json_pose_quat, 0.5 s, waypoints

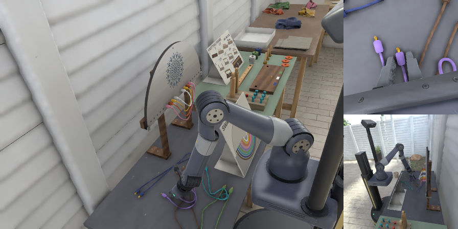R 495 206 17, 49 -13 -86, -25 -97 0, 23. Base. Camera 28 868 1040, 45 -69 -57, -87 -48 -10
{"arm": {"position": [0.495, 0.206, 0.017], "rotation": [0.034, 0.957, -0.122, 0.262], "gripper": 0.023}, "base": [0.000, 0.000, 0.000]}

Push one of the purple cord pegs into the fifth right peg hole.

{"arm": {"position": [0.495, 0.205, 0.018], "gripper": 0.000}}
